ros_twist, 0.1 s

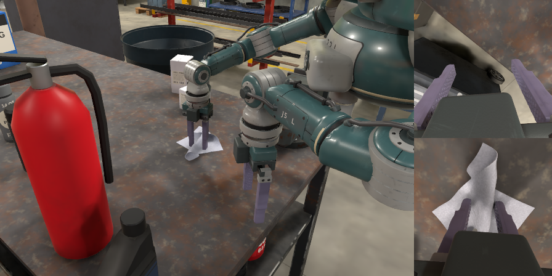R 383 -252 896, 0 0 -100, 86 -51 0, 34. L 317 135 1011, 0 0 -100, 0 -100 0, 80. Camera 467 591 1440, -11 -84 -53, -99 13 1

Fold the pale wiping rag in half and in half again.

right_twist: {linear: {x: 0.000, y: 0.000, z: 0.000}, angular: {x: 0.00, y: 0.00, z: 0.00}}
right_gripper: {position: 0.046}
left_twist: {linear: {x: 0.000, y: 0.000, z: 0.000}, angular: {x: 0.00, y: 0.00, z: 0.00}}
left_gripper: {position: 0.080}
